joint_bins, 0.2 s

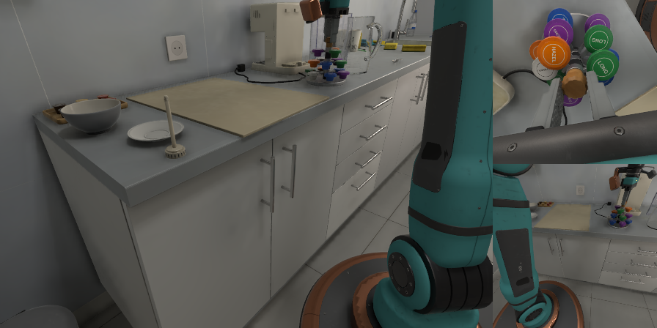R joints 47 9 85 0 86 -103, 532 -509 1000, 0 0 -100, -83 56 0, 28. Camera 109 511 1085, 55 -69 -47, -79 -61 -3

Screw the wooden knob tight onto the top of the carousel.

128 128 128 128 128 193 57
